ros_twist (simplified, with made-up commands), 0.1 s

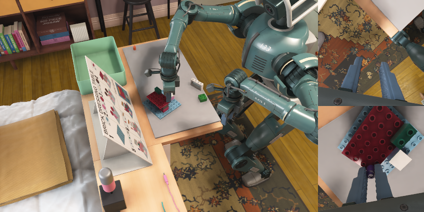R 515 19 80, 0 0 -100, -26 -97 0, 14. L 346 235 120, 0 0 -100, -86 -51 0, 30. Base. Camera 789 861 1028, -17 -64 -75, -96 29 -3

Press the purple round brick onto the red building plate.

right_twist: {linear: {x: 0.000, y: 0.000, z: -0.006}, angular: {x: 0.00, y: 0.00, z: 0.00}}
right_gripper: {position: 0.000}
left_twist: {linear: {x: 0.000, y: 0.000, z: 0.000}, angular: {x: 0.00, y: 0.00, z: 0.00}}
left_gripper: {position: 0.030}
cmd_vel: {linear: {x: 0.000, y: 0.000}, angular: {z: 0.00}}
